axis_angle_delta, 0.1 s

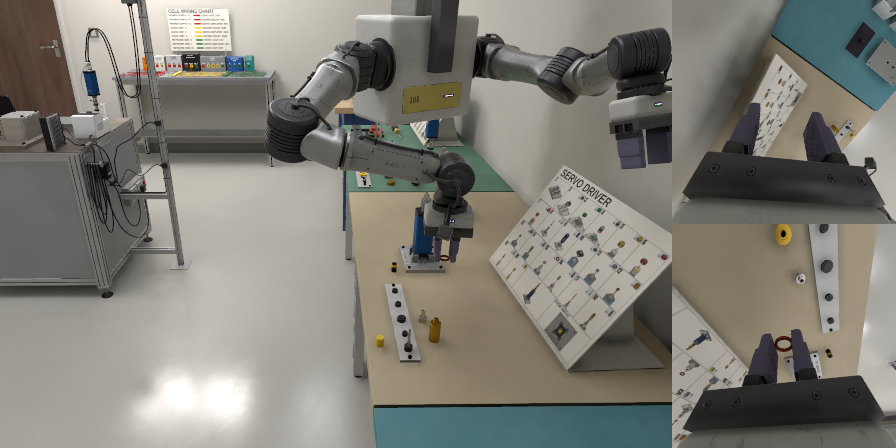R 469 -272 147, 1 0 -100, -60 -80 -1, 21. L 713 -75 388, 36 -3 -93, -13 -99 -2, 55. Base. Camera 1117 -929 633, -78 47 -42, 51 86 0

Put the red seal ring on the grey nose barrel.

right position: -4.0 2.4 2.7; rotation: -0.02 0.11 0.99 6.1; gripper: 0.0
left position: 0.0 0.0 0.0
base: 0.0 0.0 0.0
